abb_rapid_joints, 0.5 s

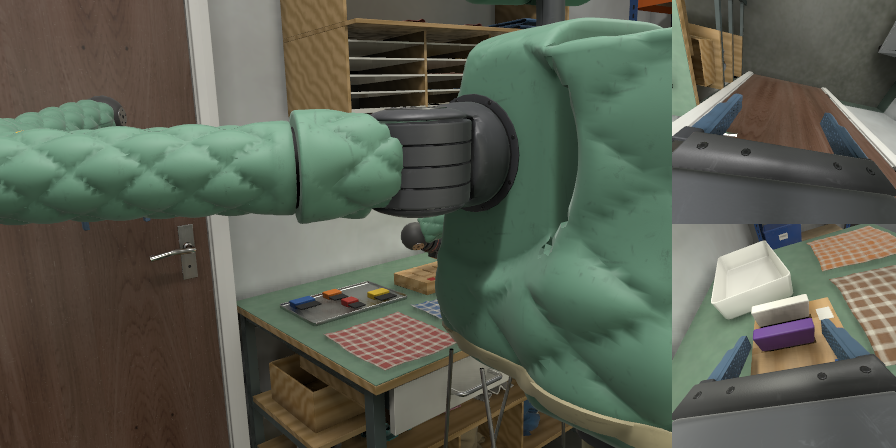R joints 82 50 -113 84 37 -104 -47, 823 -602 876, 2 -91 -42, -100 -2 0, 99. L joints 93 66 -84 102 93 -98 36, 755 466 1159, 0 0 -100, 0 100 0, 110. Torso joints 737. Base. Camera -430 707 1346, 82 -54 -19, -56 -83 -6
T_ROB_R: MoveAbsJ [81.9,50.2,-113.1,84.1,36.9,-103.7,-47.1], vmax, fine, tool0;
T_ROB_R: g_MoveTo 99.0;
T_ROB_L: MoveAbsJ [92.7,66.5,-83.8,101.8,92.6,-97.8,35.6], vmax, fine, tool0;
T_ROB_L: g_MoveTo 110.0;
Set_torso [736.6];
Set_base [0.0,0.0,0.0];

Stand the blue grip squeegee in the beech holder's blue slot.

T_ROB_R: MoveAbsJ [83.3,49.8,-111.7,86.9,38.2,-107.1,-47.5], vmax, fine, tool0;
Set_base [0.1,0.2,0.0];
